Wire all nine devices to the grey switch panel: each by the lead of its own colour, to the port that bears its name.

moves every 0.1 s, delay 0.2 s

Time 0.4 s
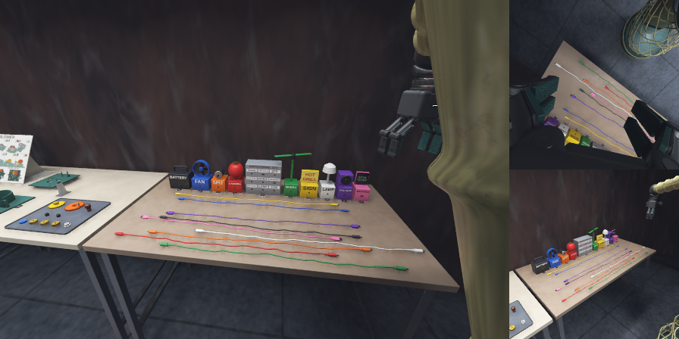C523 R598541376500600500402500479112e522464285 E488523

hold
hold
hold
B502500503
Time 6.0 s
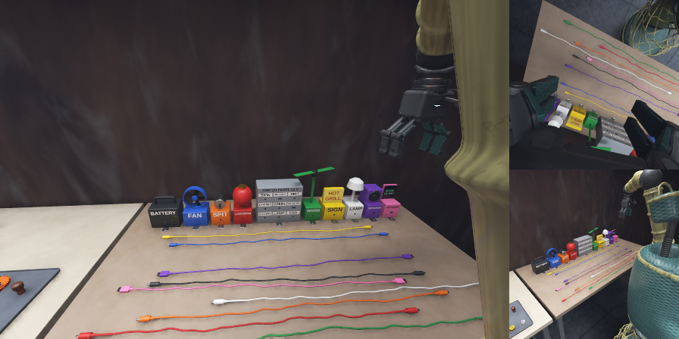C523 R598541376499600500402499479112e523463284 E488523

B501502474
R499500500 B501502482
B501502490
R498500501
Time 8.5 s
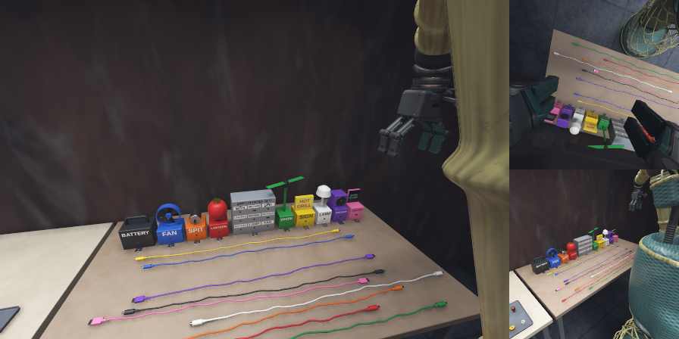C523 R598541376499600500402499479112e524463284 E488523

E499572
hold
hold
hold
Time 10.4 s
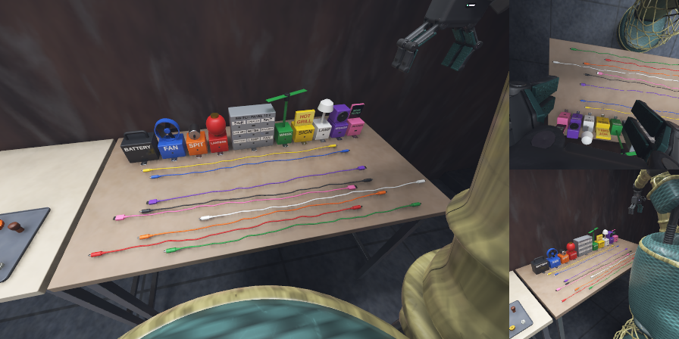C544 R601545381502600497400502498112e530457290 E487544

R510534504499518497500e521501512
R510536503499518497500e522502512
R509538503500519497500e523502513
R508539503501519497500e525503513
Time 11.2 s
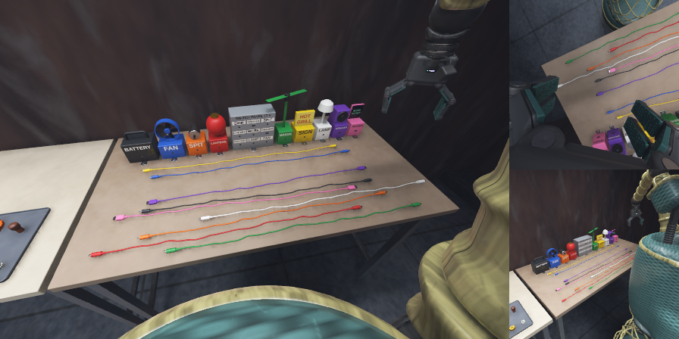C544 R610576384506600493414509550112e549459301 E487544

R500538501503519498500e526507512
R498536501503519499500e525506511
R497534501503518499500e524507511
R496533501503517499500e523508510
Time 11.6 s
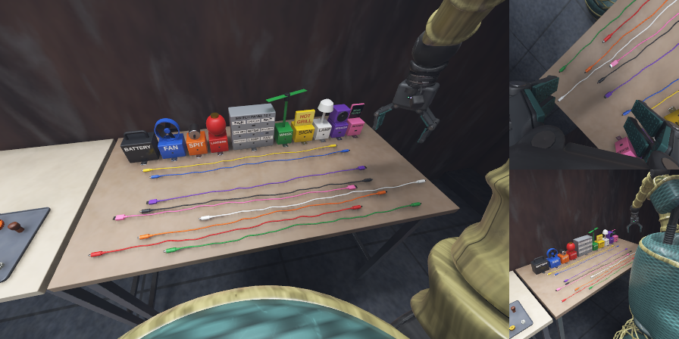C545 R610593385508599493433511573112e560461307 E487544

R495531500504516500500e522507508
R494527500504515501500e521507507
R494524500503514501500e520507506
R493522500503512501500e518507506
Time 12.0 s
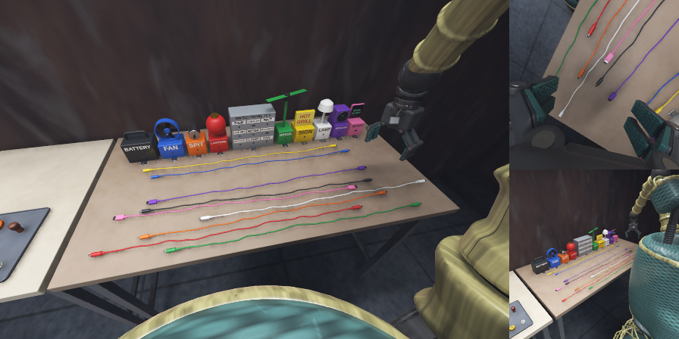C545 R609608385507600495455507589112e570465312 E487544

R494519500503510501500e515505505
R494516500503509501500e514505504
R494513500502508501500e512505503
R495509500501507501500e509504502
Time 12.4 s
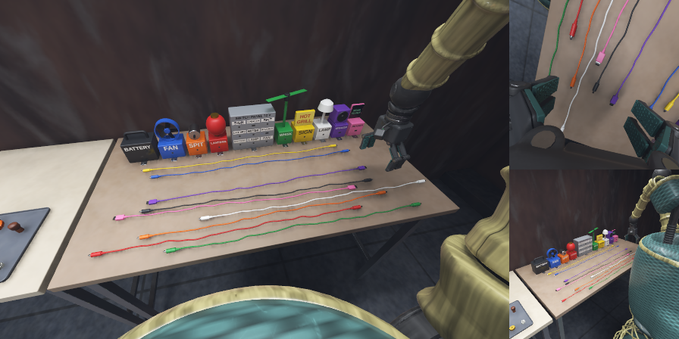C545 R606618386505600498472503596112e577468315 E487544

R496506500501505501500e506502502
R498504500e504501501
hold
hold
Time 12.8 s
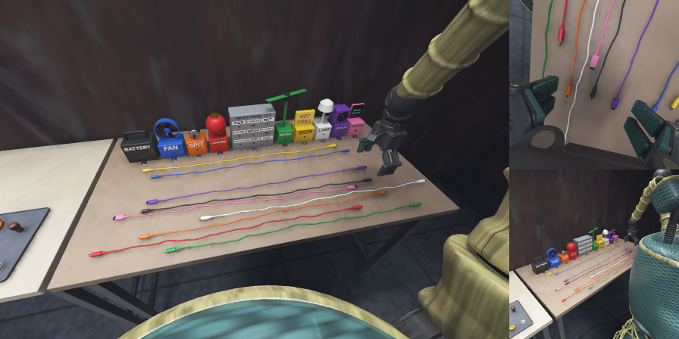C545 R604623386504600500483501598112e581469316 E487544

hold
hold
R499511500500500500460
R498523500500499500460
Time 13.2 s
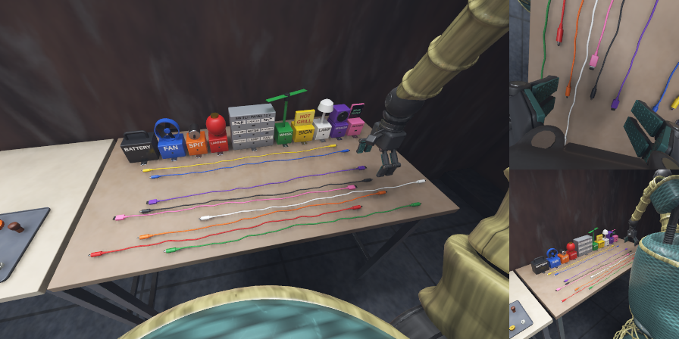C544 R604623386503600500483500598112e582470316 E487544

R499529501500498500460
R499528501500498500460
R499525500501499500460
R499523500501499500467
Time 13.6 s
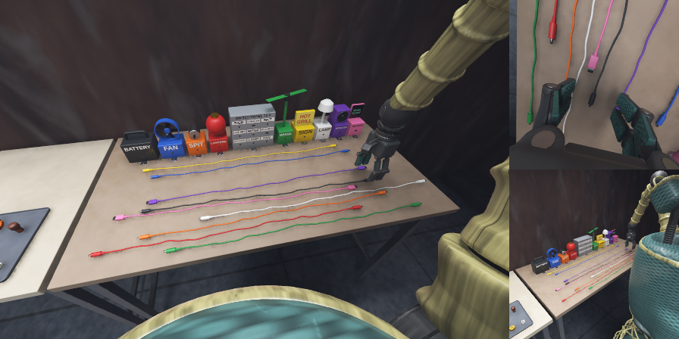C545 R604633386503600500481500598065e583474322 E487544

R499518500
R499513500500500500500
R499506500
hold
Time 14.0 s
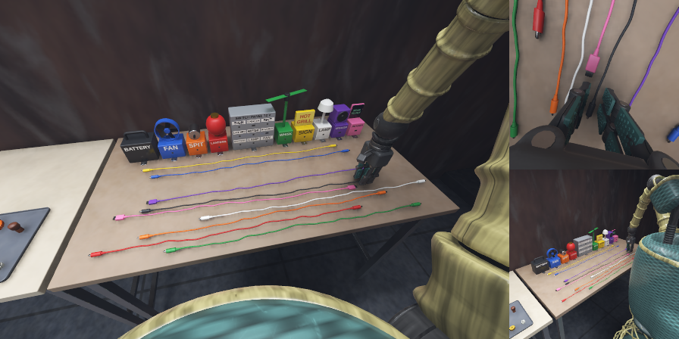C545 R604642386503600501480500598024e584479329 E487544

hold
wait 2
R500502500
R500504500
R499505500
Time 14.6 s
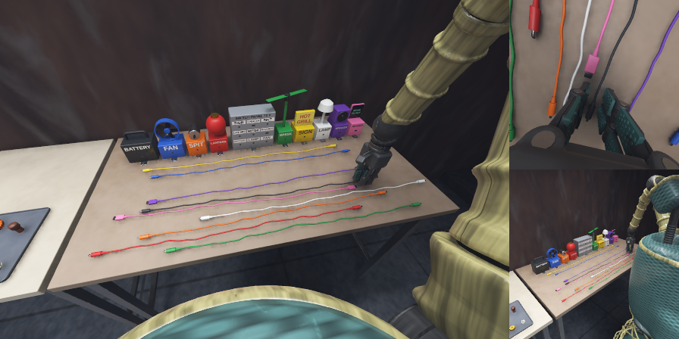C545 R604643386503600501480500598024e584480330 E487544

R499505500
R500505499
R500499499
hold
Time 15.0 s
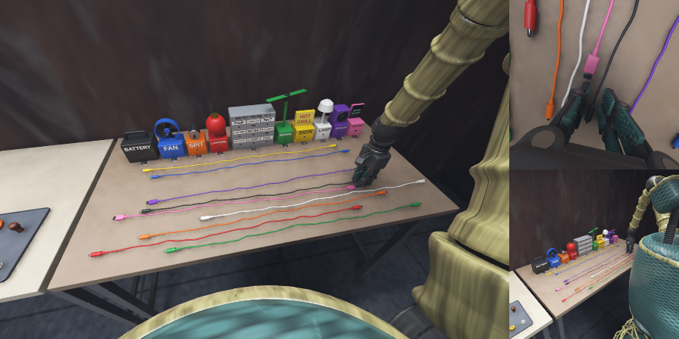C544 R604645387503600501480500598024e585482332 E487544

R500500500
hold
hold
hold
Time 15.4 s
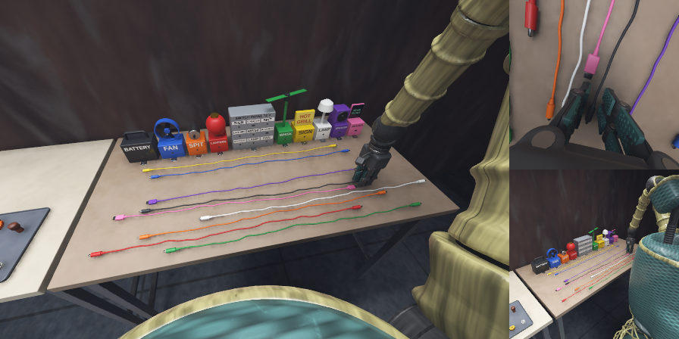C544 R604645386503600501480500598024e585481332 E487544

R499499500500500500476
hold
hold
hold
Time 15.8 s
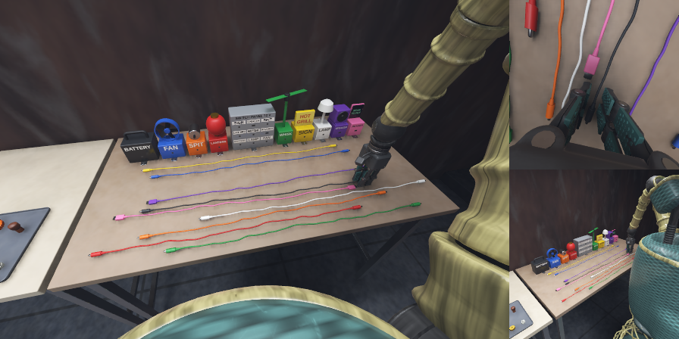C544 R603645386503600501480500598014e585481332 E487544

R498494500500499500500
R492482502500497500500
R485471504500492500500
R478467506500487500500
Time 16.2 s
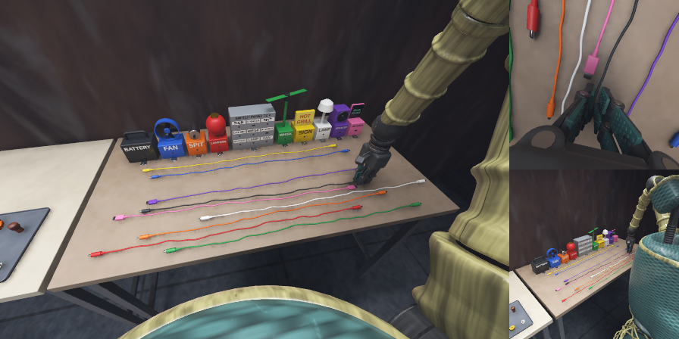C545 R603643386503600501479500598011e584481331 E487544

R473468508500483500500
R471471509500482500500
R470473509499482500500
R468474509500482500500e497490485
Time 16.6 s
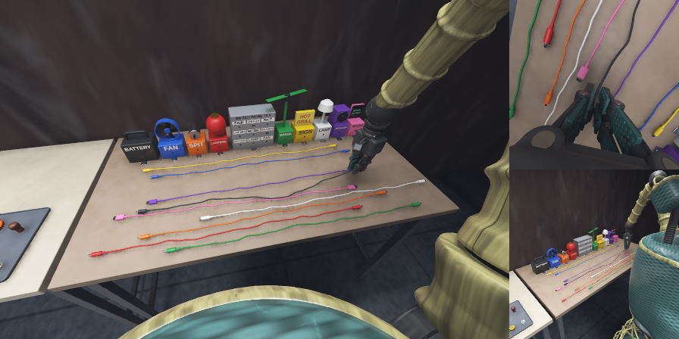C544 R593629390503600502459500591011e580473323 E487544

R465477509500482500500e498492487
R464481508500482500500e496494492
R461486507500483501500
R459491506500483501500
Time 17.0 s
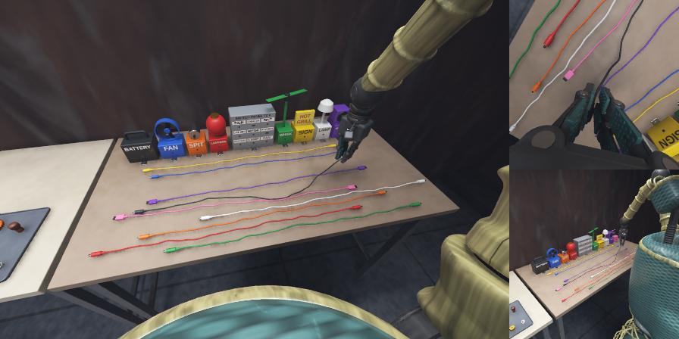C544 R579619394503600502436501577011e577469317 E487544

R459495505500482500500
R458498504500482500500
R458502503500482501500
R458505503500482501500
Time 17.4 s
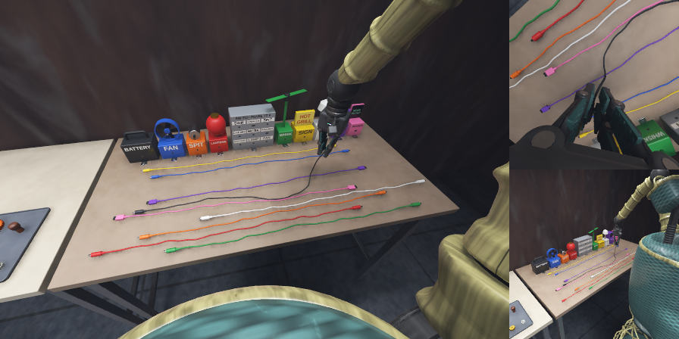C544 R561615396503600503418501557011e572467316 E487544

R459507503500482501500e494507512
R459509502500482501500e494508513
R460510501500483500500e491508514
R459510500500483500500e489509515
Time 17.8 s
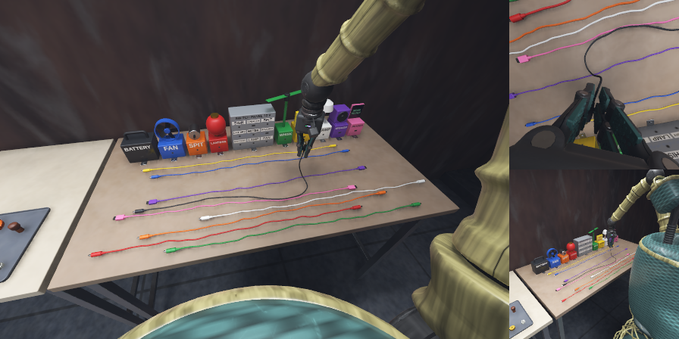C545 R543617398502600503405501532011e568469320 E487544

R459510501500482501500e488509515
R460511502500482501500e487510516
R460511502500482501500e488511516
R460512503500482500500e487513517
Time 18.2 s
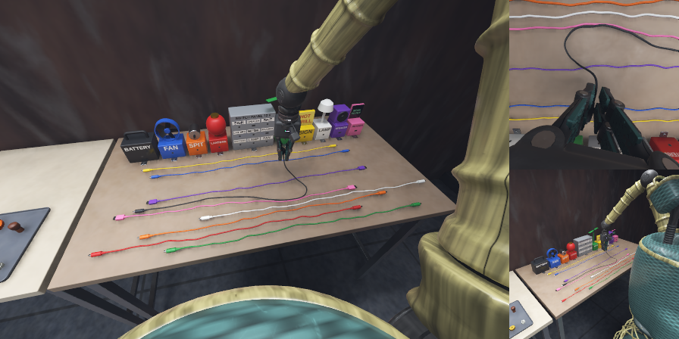C544 R525622398501600504400501506011e562473327 E487544

R459513505500485500500
R456516508500492501500
R456519512
R460521517
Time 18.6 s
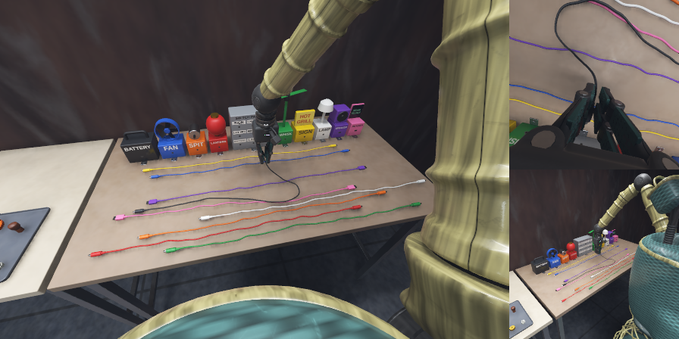C544 R507627400500600503402501482011e555478334 E487544

R469521521
R481519522501500500500
R491514518
R497506509
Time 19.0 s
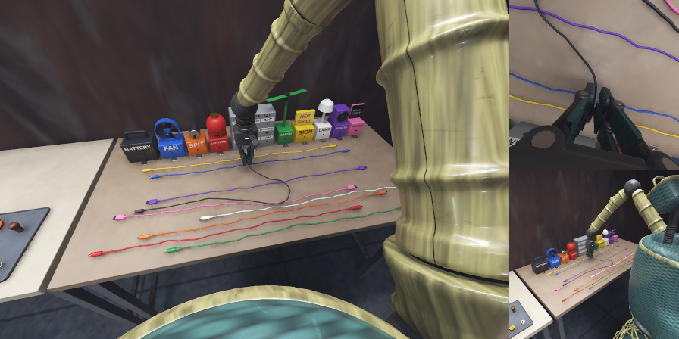C545 R492636408500600503402501481011e542488344 E487544

hold
hold
hold
hold
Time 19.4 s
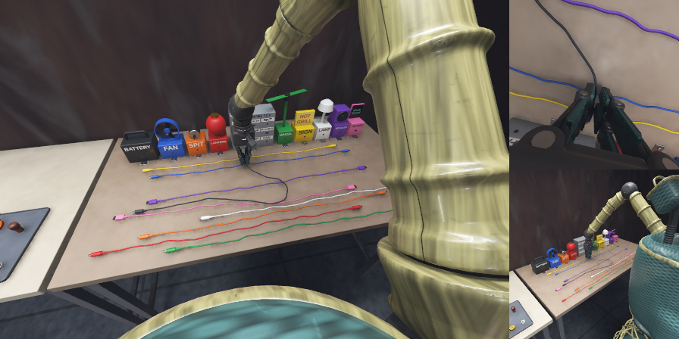C544 R490639412500600504402501481011e539492347 E487544

R497499516e505509509
R493498531500500501500e505516515
R493500531e502516514
R495500521e500511509
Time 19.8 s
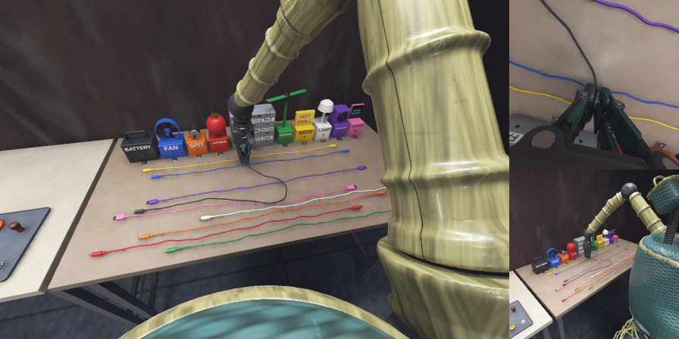C544 R489638417500600504402501481011e540493349 E487544

R496498512
R498498507
R499501506
R499501504
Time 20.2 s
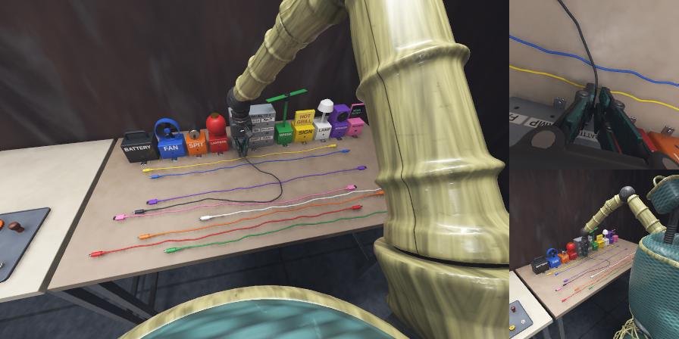C544 R487638425499600504402500481011e540499353 E487544

R500501503
hold
R500501502
hold
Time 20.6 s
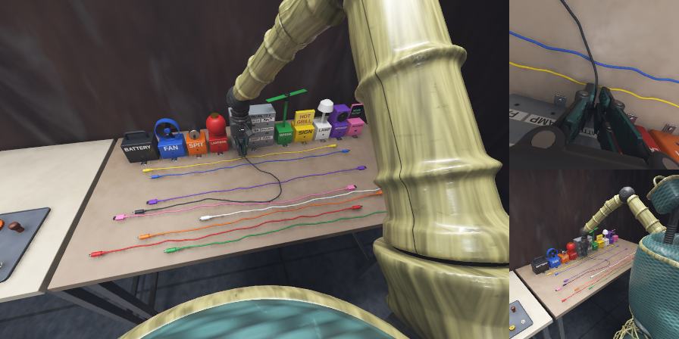C544 R487638426499600504402500481011e540499354 E487544

R500501502501500500500
R499501504504500500500
R499501507507500501500
R498501509507500501500
R498499511505500501500
R498499509
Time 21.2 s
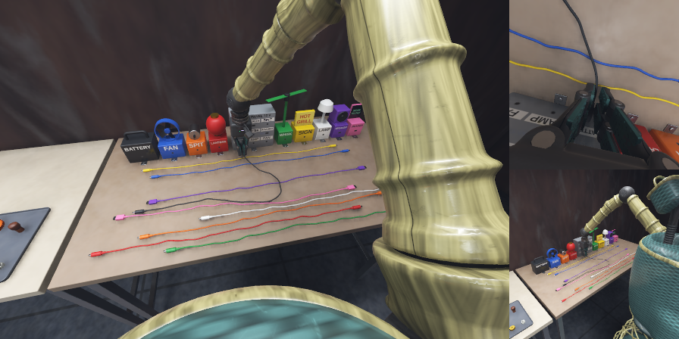C544 R487639427499600508402500481011e538498353 E487544

hold
hold
R500499504
R500499499
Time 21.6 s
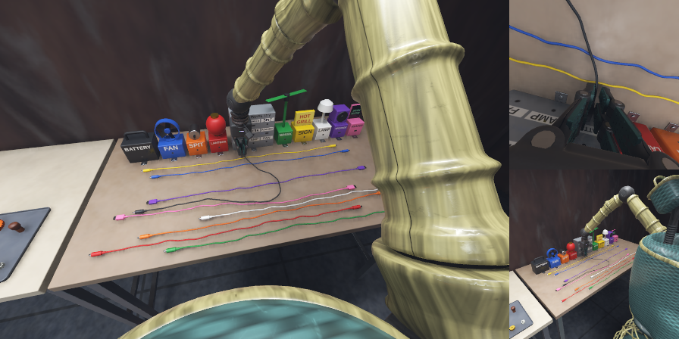C544 R487639428499599510402501480011e537498353 E487544

hold
R500498499
R500498499
R500498499501500501500
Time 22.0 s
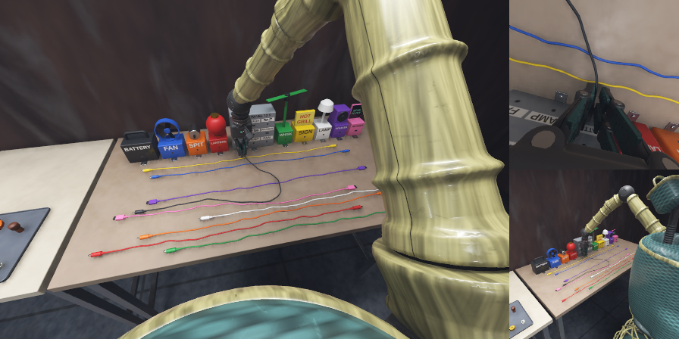C545 R487639427498599512402500481011e537497351 E487544

hold
hold
R500499499500500500500
hold
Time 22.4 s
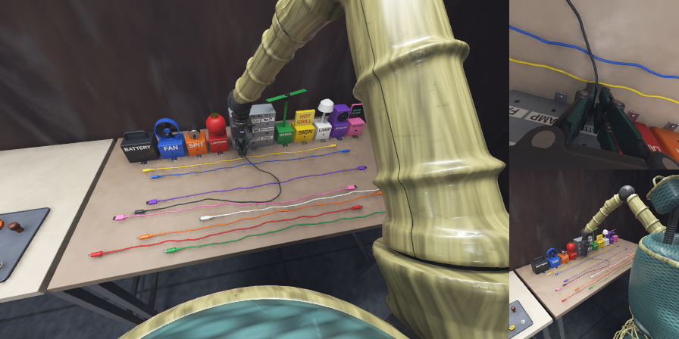C545 R487639427497599512402500481011e538497351 E487544

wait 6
R500499500500500500535
hold
R500499499
hold
hold
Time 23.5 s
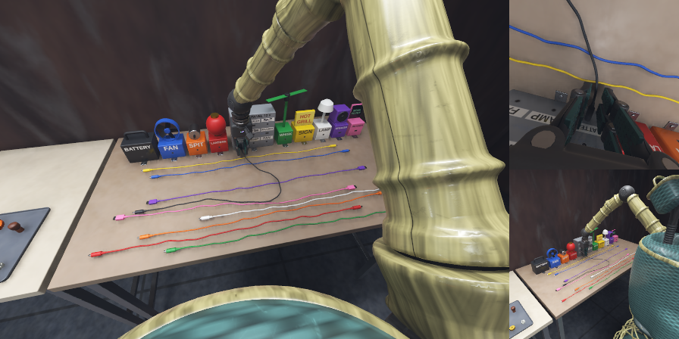C544 R487639427497599512402500481032e538497352 E487544

R501493495
R502484488
R505479476501503500500
R508480463500507500500
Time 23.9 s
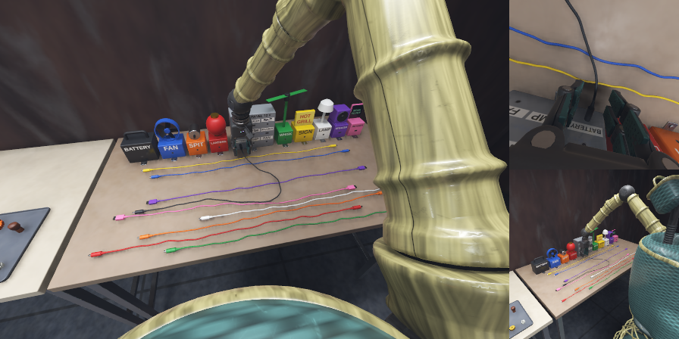C545 R487638426497599512402500481046e538496350 E487544

R516484459499512499500
R527488462499516499500
R538492469498519500500
R546494477498519500500e516483482
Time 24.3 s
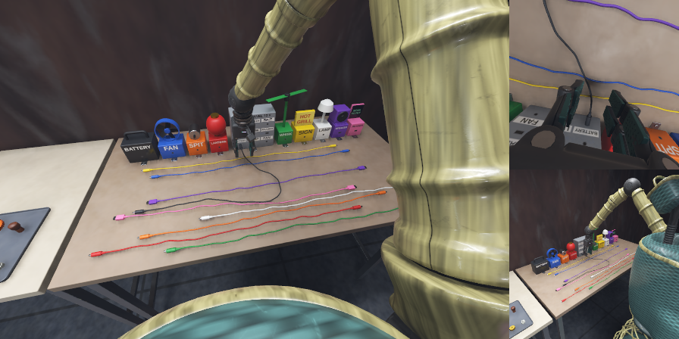C544 R491630413499599513400500491046e537484339 E487544

R550496484498519500500
R551497489498519500500
R551498491498519500500
R552498492498520500500
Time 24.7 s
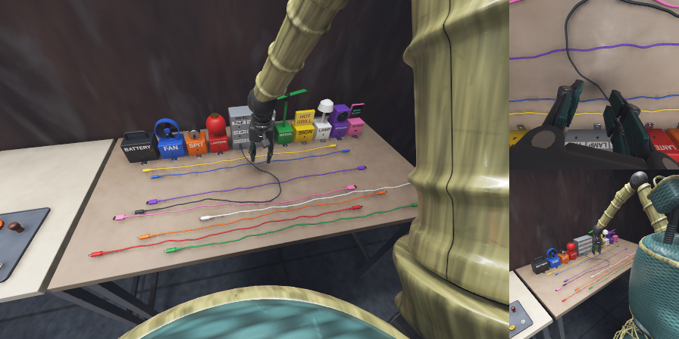C544 R510627402501599511402499519046e542475330 E487544

R553498495499519500500
R552499499499519500500
R551500505498519500500e520501502
R550502511498519499500e520505506
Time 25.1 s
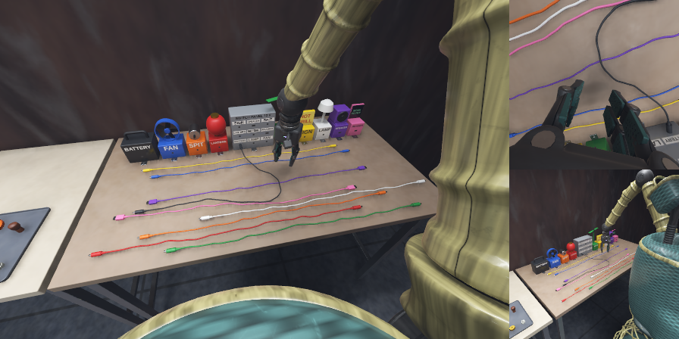C544 R532626398503600508411499546046e551472326 E487544

R550504516499519499500e518508509
R547505520499519500500e516510512
R544504525500519500500e515512516
R543505528500519500500e513515518
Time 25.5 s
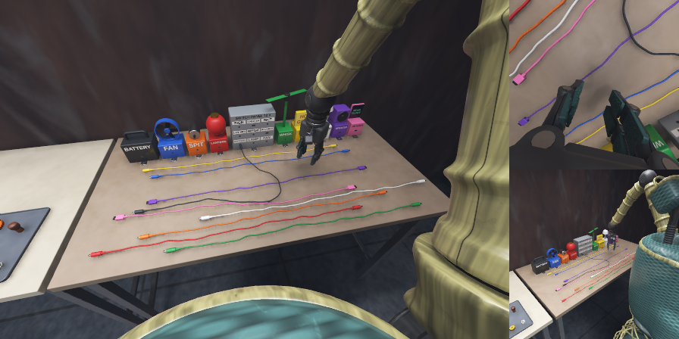C545 R554627402504600505428500569046e560474328 E487544

R542506529500519500500
R541506530500518501500
R541506529500518501500
R542506529500519500500
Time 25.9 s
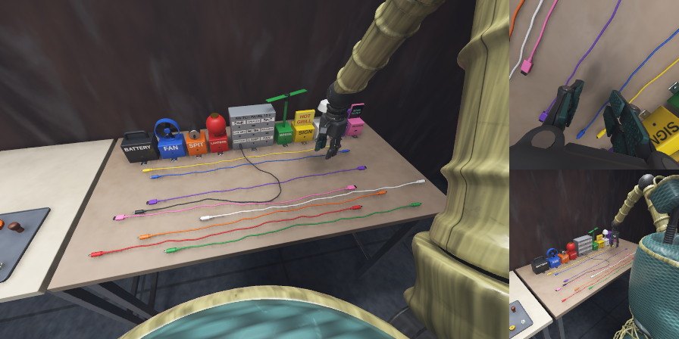C545 R574629414504600502451500587046e567480335 E487544

R538505527500516500500
R533504523500510500500
R522503515501505500500
R509501506
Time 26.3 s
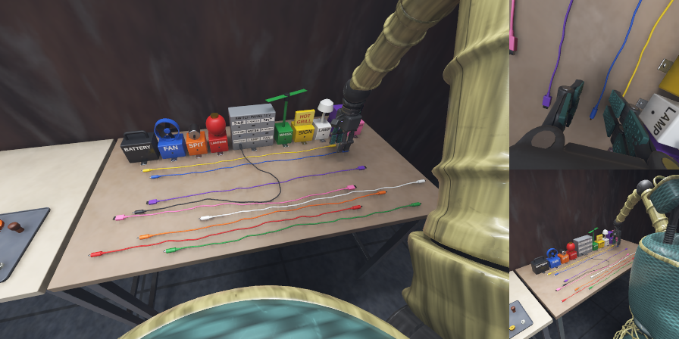C545 R592632426503600500476501597046e573489343 E487544

hold
hold
hold
hold
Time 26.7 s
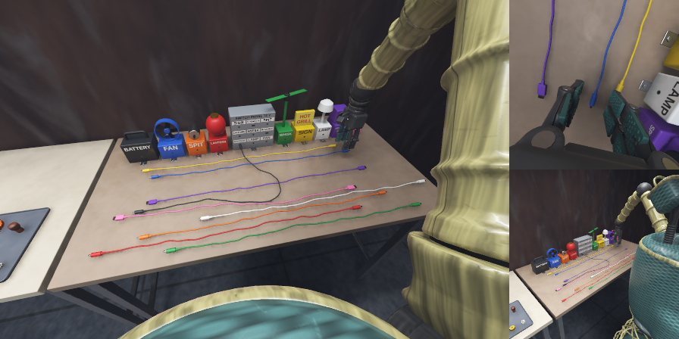C545 R598633430503600501480500598046e576492346 E487544

R499510501500501500478e502506505
R497520502e501512511
R498525502500501500500e500515513
R499522501500501500500e500513511
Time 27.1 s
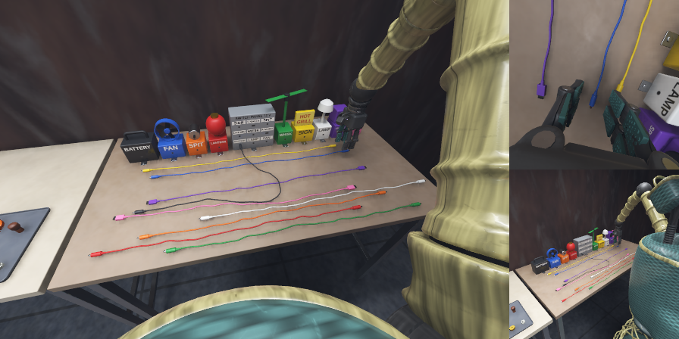C544 R597634431503600501481500598046e576493347 E487544

R499516499e501510508
R499510500e501507505
R499505500e500504503
Re500501501
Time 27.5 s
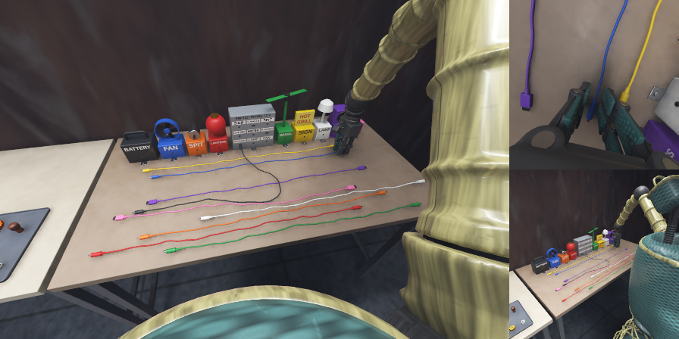C545 R597644431503600500482500598024e576499351 E487544

hold
hold
R499502500500500499490
R499502500500500499490
R499502500500500500490
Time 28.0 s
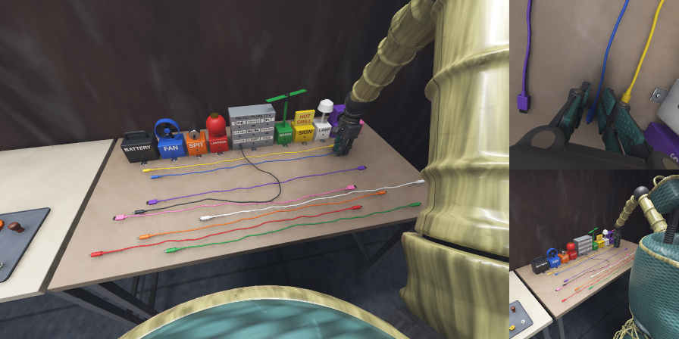C544 R597645431503600500482500598024e577499352 E487544

R500502500500500500485
hold
hold
hold
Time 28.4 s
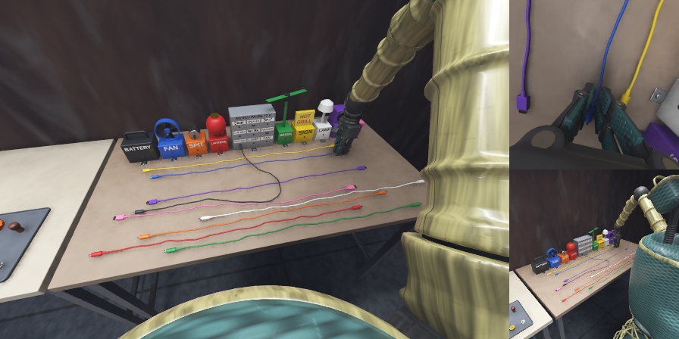C544 R597645431503600500482500598014e576499352 E487544

hold
R498495499500498500500
R495483497500494500500
R490473495500489500500
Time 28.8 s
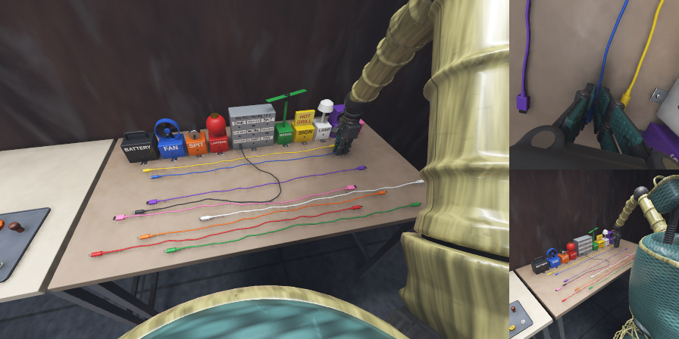C544 R597645431503600500482500598011e576499352 E487544

R485470493500485500500
R483473493500482500500e504481482
R482475493500481500500e505482482
R482477492499482500500e504484482
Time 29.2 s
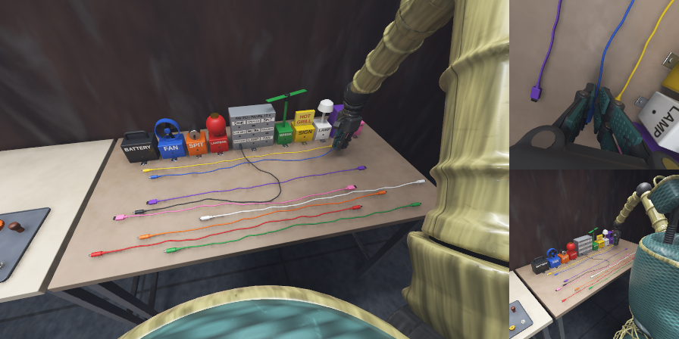C544 R592634429503600502464500593011e576493346 E487544

R479478491499482500500e503485483
R477481490500482500500e502486484
R475484490500482500500e501487486
R473489490499482500500e500490489
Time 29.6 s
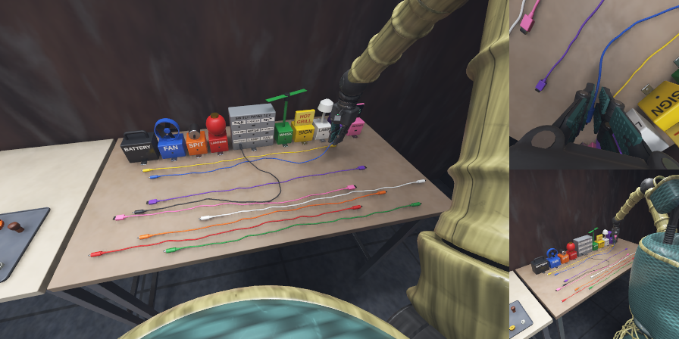C545 R583624425503600502439500579011e578485338 E487544

R471492490500482500500e500492491
R471496489500482500500
R470498490500482500500
R470500490500482501500
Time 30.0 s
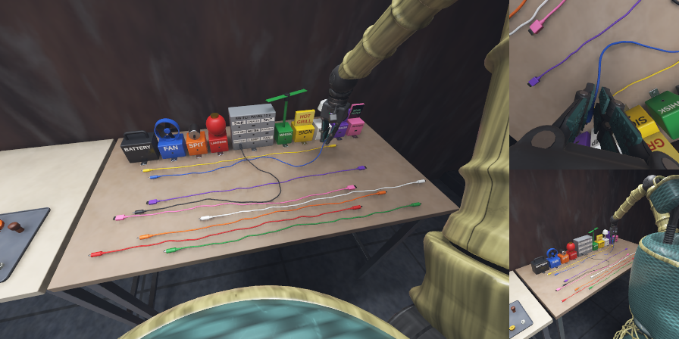C545 R572620421503600503420500560011e577480333 E487544

R471503490500482501500
R471505490500482500500
R470506491500481500500
R470507491499481500500
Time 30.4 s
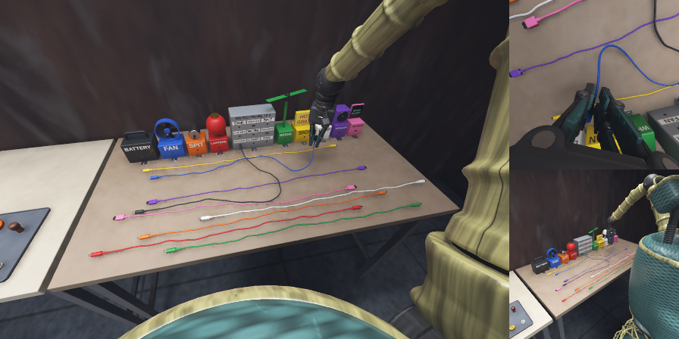C544 R559621417501600504407500535011e576479331 E487544

R471508491499482501500
R472508491500482501500e501505505
R471509492500482500500e500505506
R470510494500483500500e495507509
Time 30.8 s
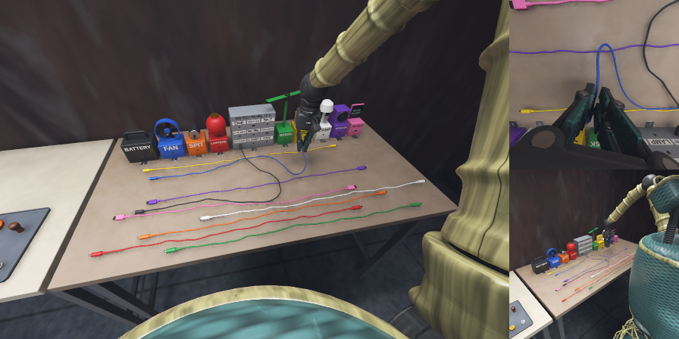C545 R546624413500600503400500508011e574480333 E487544

R468512496500484501500e491508511
R465517500500489501500e484511515
R463521506500495500500e475514520
R468523513e474518522
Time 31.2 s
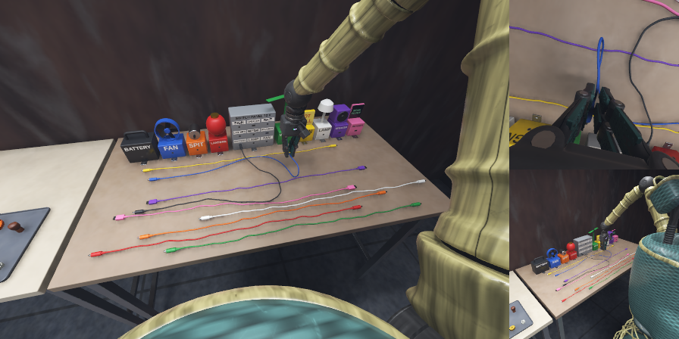C544 R533629411499600503401500483011e572482337 E487544

R479521518e483519521
R490515516
R497506508501500501500
hold
